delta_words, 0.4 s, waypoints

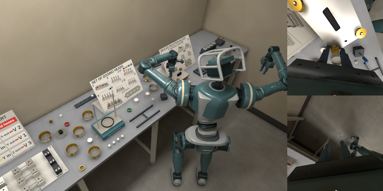R 1004 1072 1362, 0 100 0, 14 0 -99, 33. L 237 1130 1387, 1 100 0, -11 0 -99, 33. Base. Camera 2094, 0 71 71, 100 0 0

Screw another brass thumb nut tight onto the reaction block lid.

R down 1 tipaway 0 L up 1 ccw 27 close 16 B499500500
